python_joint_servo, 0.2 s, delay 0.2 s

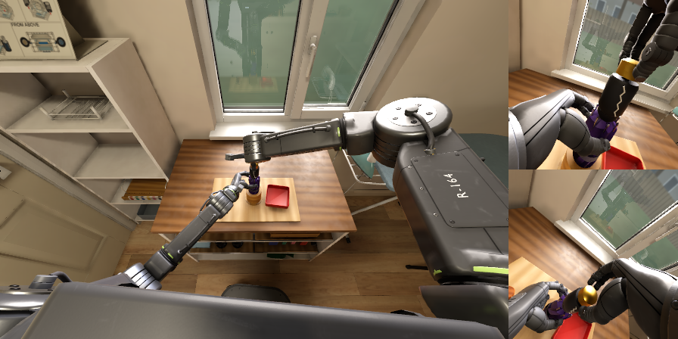R joints 93 10 -114 94 51 -67 100, 539 38 269, 0 0 -100, 100 0 0, 35, tips 12 15 104, 20 63 106, 5 63 105, -8 34 55, -18 32 50. L joints 6 18 -33 95 -8 -27 100, 537 47 162, 41 -76 -50, -88 -47 0, 40, tips 13 -10 104, 20 -63 106, 5 -64 105, -8 -36 47, -18 -35 43. Torso joints 879. Base. Head 5 52. Camera 129 6 762, 61 5 -79, 8 -100 0
right.servo_j([1.630, 0.169, -1.998, 1.636, 0.899, -1.166, 1.739])
right.gripper.move(0.035)
right.move_thumb(0.012, 0.015, 0.104)
right.move_index(0.020, 0.063, 0.106)
right.move_middle(0.005, 0.063, 0.105)
right.move_ring(-0.008, 0.034, 0.055)
right.move_little(-0.018, 0.032, 0.050)
left.servo_j([0.106, 0.321, -0.581, 1.664, -0.131, -0.465, 1.740])
left.gripper.move(0.040)
left.move_thumb(0.013, -0.010, 0.104)
left.move_index(0.020, -0.063, 0.106)
left.move_middle(0.005, -0.064, 0.105)
left.move_ring(-0.008, -0.036, 0.047)
left.move_little(-0.018, -0.035, 0.043)
torso.move(0.879)
base.move(0.000, 0.000, 0.000)
head.move(0.080, 0.906)

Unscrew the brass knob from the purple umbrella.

right.servo_j([1.631, 0.168, -1.997, 1.637, 0.900, -1.167, 1.738])
right.gripper.move(0.026)
right.move_thumb(0.012, 0.019, 0.105)
right.move_index(0.020, 0.056, 0.106)
right.move_middle(0.005, 0.059, 0.106)
right.move_little(-0.018, 0.033, 0.049)
left.servo_j([0.106, 0.320, -0.581, 1.664, -0.132, -0.465, 1.740])
left.gripper.move(0.026)
left.move_thumb(0.016, -0.039, 0.097)
left.move_index(0.018, -0.048, 0.102)
left.move_middle(0.005, -0.051, 0.101)
left.move_ring(-0.008, -0.035, 0.048)
